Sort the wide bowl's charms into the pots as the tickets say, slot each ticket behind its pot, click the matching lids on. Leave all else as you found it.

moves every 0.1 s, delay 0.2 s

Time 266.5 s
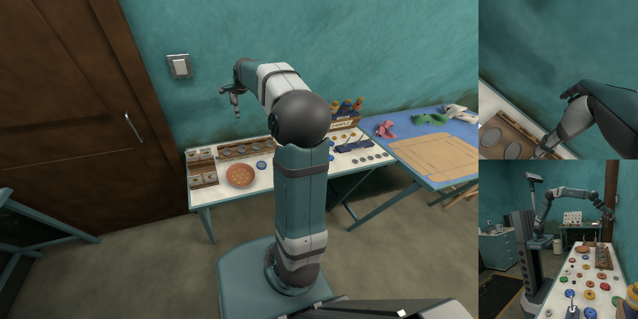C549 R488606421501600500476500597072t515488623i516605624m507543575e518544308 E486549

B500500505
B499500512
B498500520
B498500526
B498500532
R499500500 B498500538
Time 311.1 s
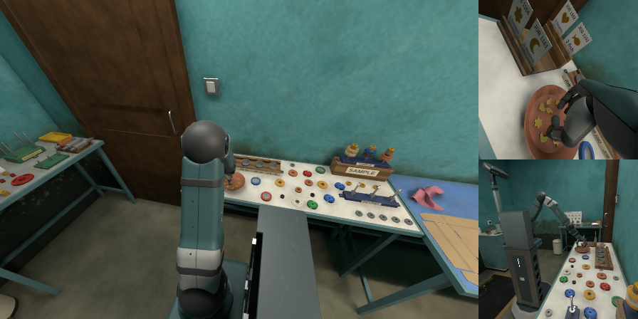C539 R480671407511599493493508599008t518531606i518564608m506543574e475551322 E421539

R498503496495511506500
R499509497497507504500
R500512498499503502500
R500510500
R500506500500500500500
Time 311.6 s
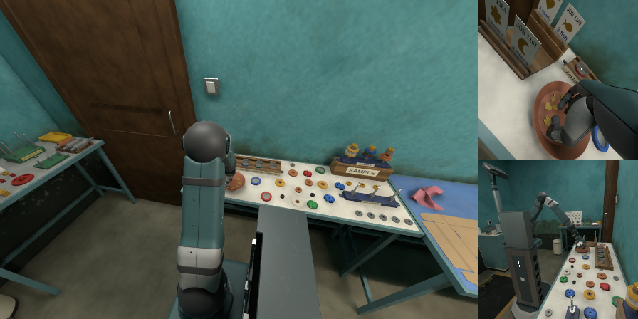C539 R479674404499599485508515598008t518531606i518564608m506543574e475552324 E421539

hold
hold
R502502499
R504502499499501500500i499501501
R509501499499503500500i499502502
R512500499500503500500
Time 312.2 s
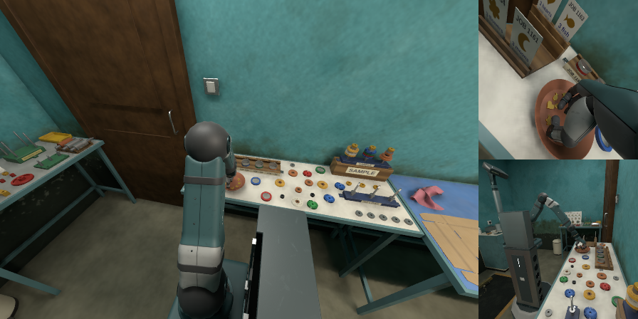C539 R479676404499599485509515598007t518531606i518562607m506543574e476553326 E421539

R508497499
R503494499
R502491502502500499500
R504490505505500499500i500500499
R506494507507501499500i500499499
